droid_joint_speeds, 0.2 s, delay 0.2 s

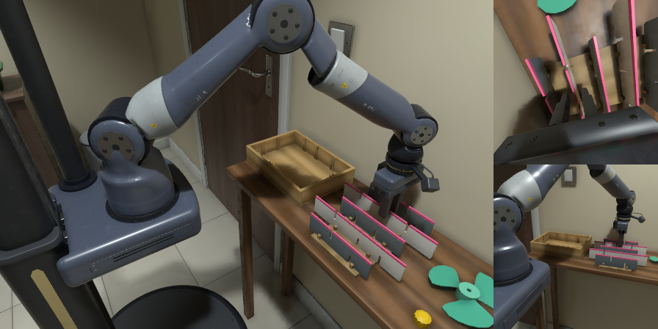R joints 30 61 61 0 58 58, 555 -289 59, 0 0 -100, -100 -3 0, 24. Torso joints 552. Base. Camera -13 -619 590, 41 72 -56, 86 -51 -3

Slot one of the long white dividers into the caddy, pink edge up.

[0.00, 0.02, -0.01, 0.00, -0.01, 0.00, 0.78, 0.000, 0.000, 0.000, 0.00]
